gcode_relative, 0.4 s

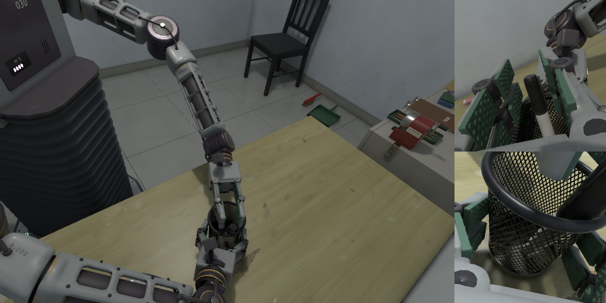R 697 -239 45, 5 92 -38, 100 -6 0, 90. L 706 -245 145, 30 -95 -5, -95 -30 0, 32. Camera 693 -564 681, -4 70 -71, 98 16 10

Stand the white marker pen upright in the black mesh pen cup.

T1 G91 G1 X0.0 Y0.0 Z0.0 A0.0 B0.0 C0.0 S111.0
T2 G91 G1 X-5.5 Y19.3 Z34.1
